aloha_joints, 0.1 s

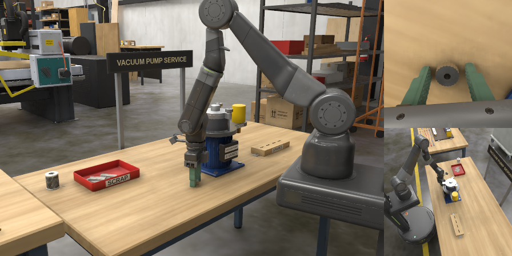R joints -11 57 100 1 23 -1, 495 21 14, 0 0 -100, 21 -98 0, 46. Torso joints 474. Base. Camera -97 1036 514, 50 -83 -25, -86 -51 0
[-0.195, 0.999, 1.740, 0.009, 0.398, -0.022, 0.42, 0.474, 0.000, 0.000, 0.000]

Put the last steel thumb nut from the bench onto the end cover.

[-0.196, 1.000, 1.740, 0.009, 0.398, -0.022, 0.17, 0.474, 0.000, 0.000, 0.000]
